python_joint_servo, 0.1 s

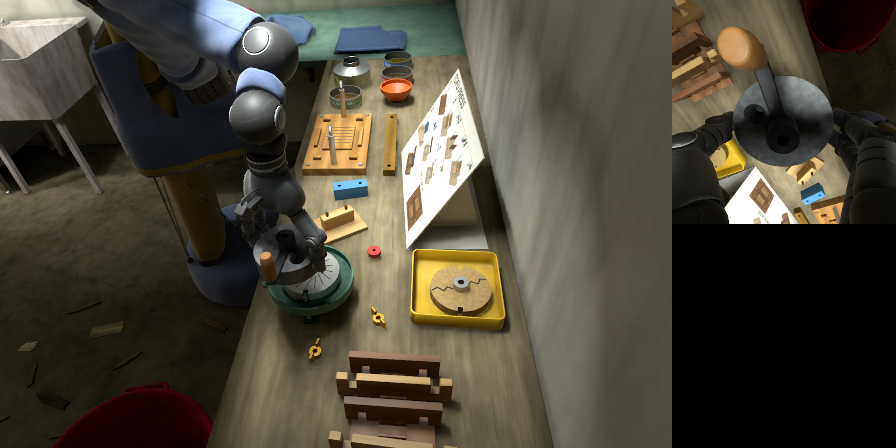R joints 15 139 -53 82 -66 49 -71, 231 -1018 214, 0 -1 -100, -70 72 -1, 115, tips 0 -71 177, 15 66 178, -15 66 178. Torso joints 444. Base. Camera 257 -1622 796, 8 74 -67, 98 -19 -9
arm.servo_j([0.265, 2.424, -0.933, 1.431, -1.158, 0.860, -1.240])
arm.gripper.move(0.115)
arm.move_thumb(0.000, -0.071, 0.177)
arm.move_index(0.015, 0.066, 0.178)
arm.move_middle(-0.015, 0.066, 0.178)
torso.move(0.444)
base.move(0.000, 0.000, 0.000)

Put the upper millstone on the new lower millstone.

arm.servo_j([0.286, 2.450, -0.886, 1.512, -1.164, 0.851, -1.204])
arm.gripper.move(0.100)
arm.move_thumb(0.000, -0.032, 0.174)
arm.move_index(0.015, 0.034, 0.176)
arm.move_middle(-0.015, 0.034, 0.176)
